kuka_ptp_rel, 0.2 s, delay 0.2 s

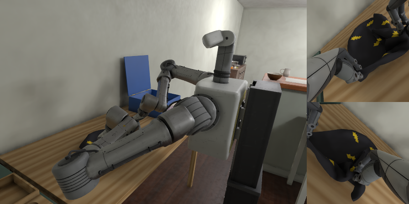R joints 89 43 -107 136 45 -73 119, 476 -39 867, -21 0 -98, 98 7 -21, 0, tips 16 38 135, 25 52 135, 8 55 137, -11 51 132. L joints 42 59 -60 141 41 -87 75, 477 173 866, -21 0 -98, -96 18 20, 0, tips 17 -39 135, 26 -52 135, 5 -54 137, -11 -51 132. Torso joints 691. Base. Camera -94 855 1426, 44 -84 -31, -87 -49 7

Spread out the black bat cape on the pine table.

R: PTP_REL {A1 -0.57, A2 -1.68, A3 -0.93, A4 0.43, A5 -1.18, A6 -0.87, A7 2.18}
L: PTP_REL {A1 -2.69, A2 0.36, A3 0.37, A4 0.86, A5 -1.70, A6 0.07, A7 -0.54}
